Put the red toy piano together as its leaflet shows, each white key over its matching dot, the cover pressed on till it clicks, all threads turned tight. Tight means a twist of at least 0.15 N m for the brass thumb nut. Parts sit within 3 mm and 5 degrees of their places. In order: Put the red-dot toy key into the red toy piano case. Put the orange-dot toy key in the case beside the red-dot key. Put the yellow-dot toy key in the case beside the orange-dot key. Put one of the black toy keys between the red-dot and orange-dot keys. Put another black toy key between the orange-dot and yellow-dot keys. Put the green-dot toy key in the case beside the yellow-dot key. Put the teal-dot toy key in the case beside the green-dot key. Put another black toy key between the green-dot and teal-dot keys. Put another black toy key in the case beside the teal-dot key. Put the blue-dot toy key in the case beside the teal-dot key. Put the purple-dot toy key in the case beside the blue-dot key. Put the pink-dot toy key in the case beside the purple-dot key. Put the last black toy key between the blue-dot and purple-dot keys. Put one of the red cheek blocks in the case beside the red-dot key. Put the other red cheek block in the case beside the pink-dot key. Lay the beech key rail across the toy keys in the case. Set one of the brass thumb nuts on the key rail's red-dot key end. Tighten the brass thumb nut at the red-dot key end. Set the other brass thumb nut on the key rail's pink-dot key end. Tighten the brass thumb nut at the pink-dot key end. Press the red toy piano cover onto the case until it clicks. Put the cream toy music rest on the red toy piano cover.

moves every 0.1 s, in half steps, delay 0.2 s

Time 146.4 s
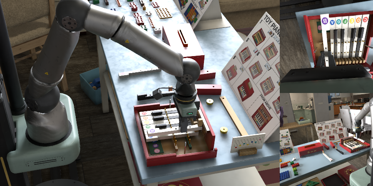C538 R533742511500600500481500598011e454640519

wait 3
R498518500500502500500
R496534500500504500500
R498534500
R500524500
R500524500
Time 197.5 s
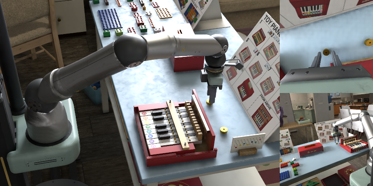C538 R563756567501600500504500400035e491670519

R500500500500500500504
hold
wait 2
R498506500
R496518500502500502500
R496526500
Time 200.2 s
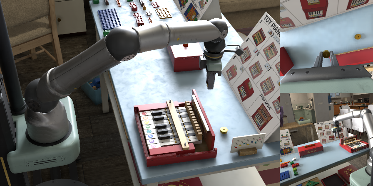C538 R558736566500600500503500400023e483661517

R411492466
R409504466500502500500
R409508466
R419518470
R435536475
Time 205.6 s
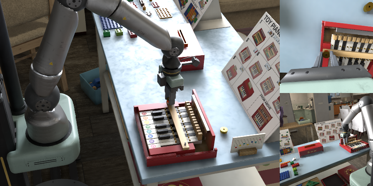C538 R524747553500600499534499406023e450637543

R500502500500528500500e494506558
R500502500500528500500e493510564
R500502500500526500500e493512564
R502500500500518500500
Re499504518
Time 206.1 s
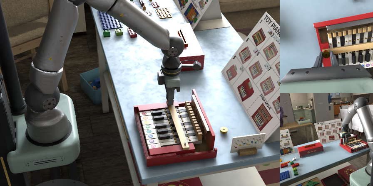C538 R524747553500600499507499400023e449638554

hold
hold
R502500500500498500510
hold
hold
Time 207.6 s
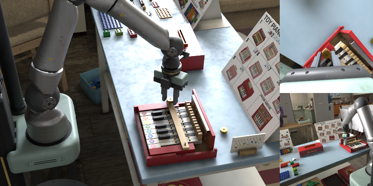C538 R524747553501600499595499468033e449638552

R502500500500384500500
R502500500500384500500
R500500500500384500500
R498500500500384500500
R500500500500384500500
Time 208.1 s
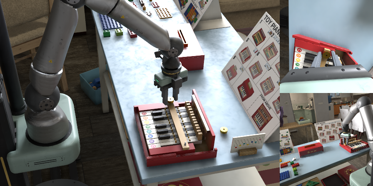C538 R524747553501600500570499572033e449637547

R500500502500384500500
R500500500500384500500
R500500500498384500500
R500500500498384500500
R500500500500384500500
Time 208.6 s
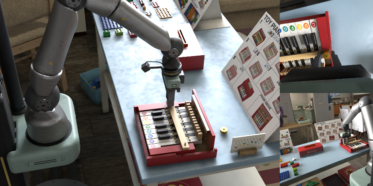C538 R524747553501600501477499597033e450637544

R500500500500384500500
R500500500500384500500
R500500500500384500500
R500500498498384500500
R500500500498384500500
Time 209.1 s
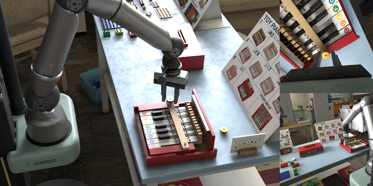C538 R524747553500600501402500521033e451637540

R500500500500384500500
R500500500500384500500
R500500500500384500500
R500500500500384500500
R500500498500386500500
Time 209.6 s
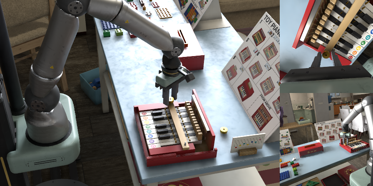C538 R524747553500600500448500415033e452637535

R498500500500424500500
R500500500500472500500
hold
R500502500500500500500
R500500500500500500467
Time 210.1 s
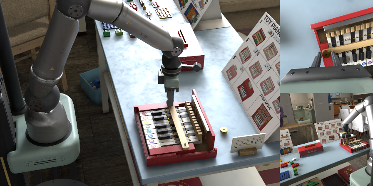C538 R524747553500600499502499400033e452638532

R500500500
hold
hold
R500500500500504500500
R500500500500540500500
R500500500500588500500
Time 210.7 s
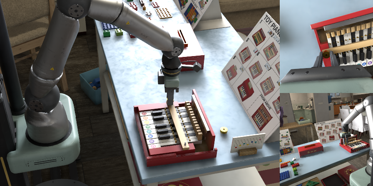C538 R524747553500600499502499400023e452638532

R500500500500612500500
R500500498500616500500
R500500498500616500500
R500500498500616500500
R498500498500616500500
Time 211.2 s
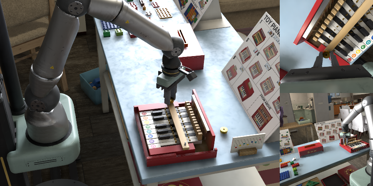C538 R524747553500600500423499436023e452637536

R498500498500616500500
R498500498500616500500
R498500498500616500500
R496500498500616500500
R496500498500616500500
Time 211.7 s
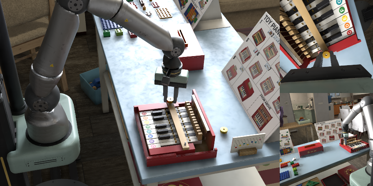C538 R525747553500600500409500541023e451637540

R496500498500618500500
R496500498500618500500
R496500500502616500500
R494500500502616500500
R496500500502616500500
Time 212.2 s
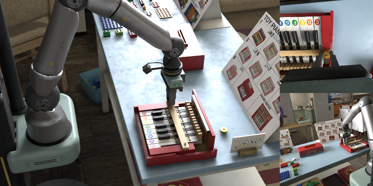C538 R525747553501600500498500600023e450637544

R496500500502616500500
R496500502502616500500
R496500502502616500500
R496500502502616500500e495502524
R496500502502616500500
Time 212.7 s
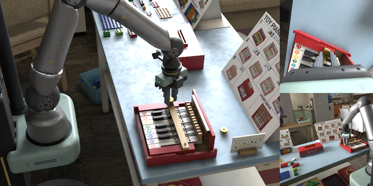C538 R525747553501600499589499546023e450637548

R498500502502616500500
R498500502502616498500
R498500502500616498500
R500500502500616500500
R500500502500616500500
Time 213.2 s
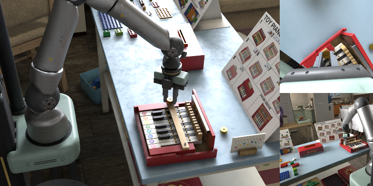C538 R524747553500600499580499440023e449638555

R500502500500614500500
R500500500500576500500e499506528
R500500500500528500500
hold
hold
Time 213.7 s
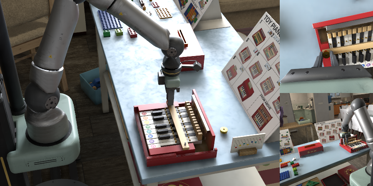C538 R524747553500600499504499400023e449640561

R500500500500500500510
hold
hold
hold
R500500500500482500500
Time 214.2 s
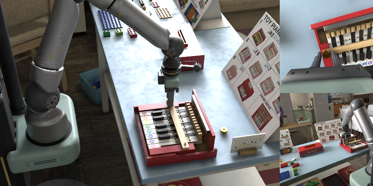C538 R524747553500600499502499400033e449640561

R500500500500436500500
R500500500500398500500
R500500500500384500500
R500500500500384500500
R500500500500384500500
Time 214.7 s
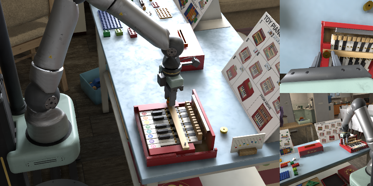C538 R524747553500600499544499410033e449639558

R500500500500384500500
R500500500500384500500
R500500500500384500500
R502500500500384500500
R500500500500384500500
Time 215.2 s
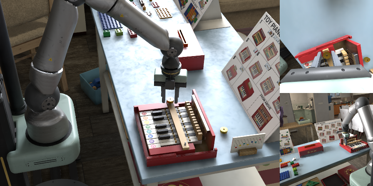C538 R524747553501600499599499513033e449637550

R500500500500384500500
R500500500500384500500
R500500500498384500500
R500500500498384500500
R500500500500384502500
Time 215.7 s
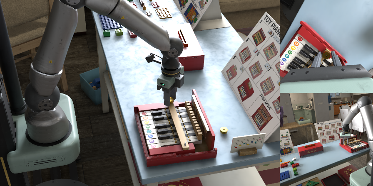C538 R524747553501600501532499595033e450637545

R500500500500384502500
R500500500500384500500
R500500500500384500500
R500500500500384500500
R500500500500384500500
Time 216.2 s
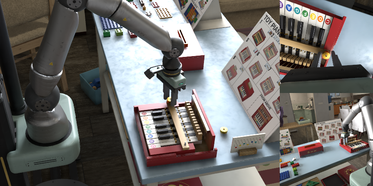C538 R524747553500600501437499577033e451637542

R500500500500384500500
R500500500500384500500
R500500500500384500500
R500500498500384500500
R498500500500384500500
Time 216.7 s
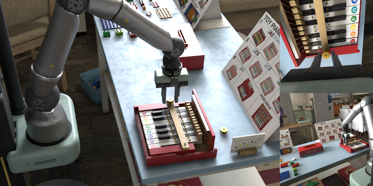C538 R524747553499600500406499466033e452637537

R498500500500384498500
R500500500500384500500
R502500500500402500500
R502502500500448500500
R498500500500486500500
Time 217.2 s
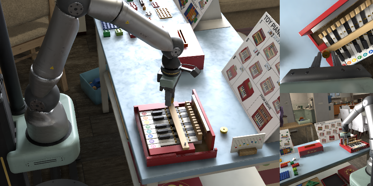C538 R524747553500600499488499401033e453638533

hold
hold
R500500500500500500493
hold
R500500500500500500493
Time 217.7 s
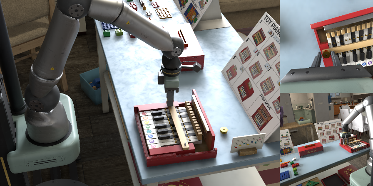C538 R524747553500600499502499400030e452638533

hold
R502500500500500500493
hold
R502500500500520500493
R500500500500566500500
R500500500500602500500
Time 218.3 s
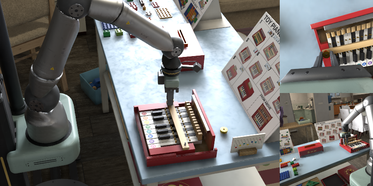C538 R524747553500600499500499400023e452638533

R500500500500614500500
R500500498500616500500
R500500498500616500500
R500500498500616500500
R498500498500616500500
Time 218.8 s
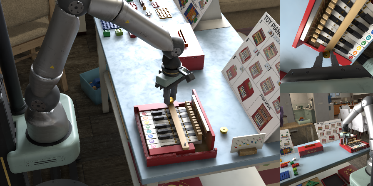C538 R524747553499600500417499445023e452637537

R498502496500616500500
R498502496500616500500
R496502496500618500500
R496502498500616500500
R496502498500616500500
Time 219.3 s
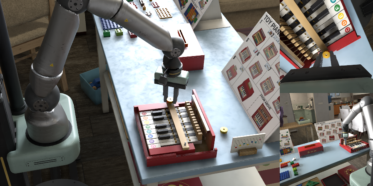C538 R525747553500600501409500541023e451637540

R494502498500616502500
R494502498500616502500
R494502500502616502500
R494502500502618500500
R494502500502618500500e495502524
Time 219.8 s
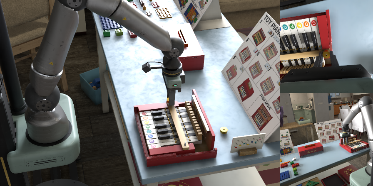C538 R525747553501600500497500600023e450637544

R494502502502616502500
R496502502502616502500
R496502502502616500500
R496502502502616500500
R498502502502616500500
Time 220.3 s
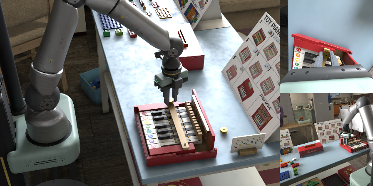C538 R525748553501600499589499545023e449638550

R498502504502616500500
R498502504502616500500
R500502502502616500500
R500502502500616500500
R500502502500616500500
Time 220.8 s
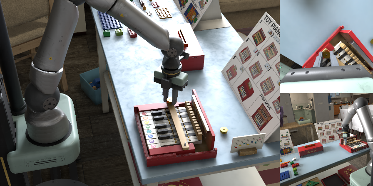C538 R524748553500600499572499431023e449639556

R500502502500596500500e499508532
R500502500500552500500
hold
hold
R500502500500500500510
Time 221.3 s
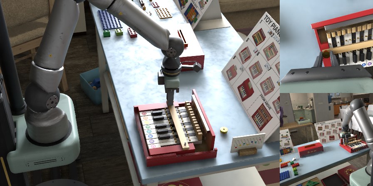C538 R524748553500600499502499400023e449640562

hold
R500502500500496500500
R500500500500458500500
R502500500500412500500
R502498498500390500500
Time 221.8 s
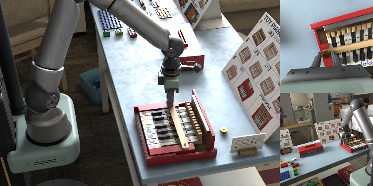C538 R524748553500600499503499400033e449640562

R500498500500384498500
R500500500500384500500
R500500500500384500500
R500500500500384500500
R500500500500384500500
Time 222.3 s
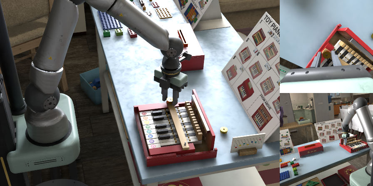C538 R524748553501600499591499458033e449638554

R500500502500384500500
R500500500500384500500
R500500500500384500500
R500500500498384500500
R500500500500384500500
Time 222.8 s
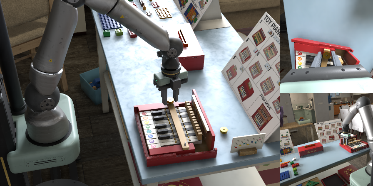C538 R524748553501600500578499563033e450637548

R500500500500382502500
R500500500498384500500
R500500500500384500500
R500500500500384500500
R500500500500384500500
